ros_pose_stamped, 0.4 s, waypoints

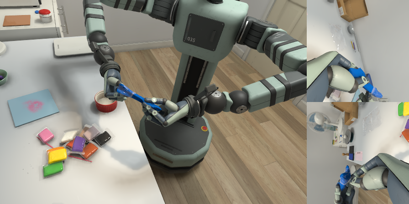R 576 -104 229, 27 91 32, 74 2 -67, 0, tips 9 35 105, 14 43 106, 6 38 53, -9 36 47. L 596 -34 238, 17 -94 29, -86 0 51, 0, tips 16 -29 104, 15 -41 105, 2 -40 104, -9 -36 47. Camera 950 95 623, -68 -21 -70, -40 91 11
right_pose: {position: {x: 0.5759, y: -0.1039, z: 0.2285}, orientation: {x: -0.566, y: -0.143, z: -0.415, w: 0.698}}
right_gripper: {position: 0.0000}
right_thumb: {thumb_x: 0.0093, thumb_y: 0.0350, thumb_z: 0.1047}
right_index: {index_x: 0.0144, index_y: 0.0432, index_z: 0.1056}
right_middle: {middle_x: 0.0056, middle_y: 0.0379, middle_z: 0.0528}
right_ring: {ring_x: -0.0086, ring_y: 0.0362, ring_z: 0.0468}
left_pose: {position: {x: 0.5957, y: -0.0337, z: 0.2380}, orientation: {x: 0.544, y: -0.242, z: 0.450, w: 0.666}}
left_gripper: {position: 0.0000}
left_thumb: {thumb_x: 0.0157, thumb_y: -0.0294, thumb_z: 0.1040}
left_index: {index_x: 0.0150, index_y: -0.0407, index_z: 0.1048}
left_middle: {middle_x: 0.0019, middle_y: -0.0398, middle_z: 0.1044}
left_ring: {ring_x: -0.0091, ring_y: -0.0363, ring_z: 0.0470}

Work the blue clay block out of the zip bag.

right_pose: {position: {x: 0.5760, y: -0.1122, z: 0.2286}, orientation: {x: -0.566, y: -0.142, z: -0.415, w: 0.698}}
right_gripper: {position: 0.0001}
right_thumb: {thumb_x: 0.0140, thumb_y: 0.0517, thumb_z: 0.0984}
right_index: {index_x: 0.0170, index_y: 0.0257, index_z: 0.0981}
right_middle: {middle_x: 0.0056, middle_y: 0.0379, middle_z: 0.0527}
right_ring: {ring_x: -0.0086, ring_y: 0.0356, ring_z: 0.0473}
left_pose: {position: {x: 0.5964, y: -0.0321, z: 0.2380}, orientation: {x: 0.544, y: -0.242, z: 0.450, w: 0.665}}
left_gripper: {position: 0.0005}
left_thumb: {thumb_x: 0.0147, thumb_y: -0.0475, thumb_z: 0.0968}
left_index: {index_x: 0.0166, index_y: -0.0315, index_z: 0.1009}
left_middle: {middle_x: 0.0041, middle_y: -0.0338, middle_z: 0.0995}
left_ring: {ring_x: -0.0092, ring_y: -0.0364, ring_z: 0.0470}
